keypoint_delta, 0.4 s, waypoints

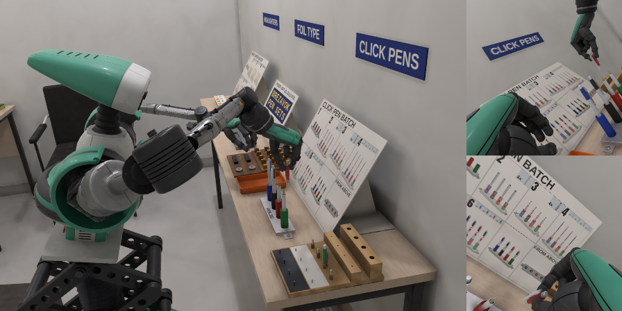R 107 450 945, 3 100 0, 99 -3 14, 1, tips 16 35 125, 16 56 125, 7 45 63, -10 43 56, -22 42 51. L 7 507 1245, 51 74 -44, -63 67 39, 8, tips 15 -35 125, 21 -58 125, 4 -59 126, -12 -59 122, -28 -61 110. Base. Camera 1446, -3 40 92, 100 8 0

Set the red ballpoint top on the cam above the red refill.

R489501529502501499491501506t501509497i501491497m500500500r500500500l501499500 L500500500t500500500i500501501m500500500r500500500l500500500 B500500500
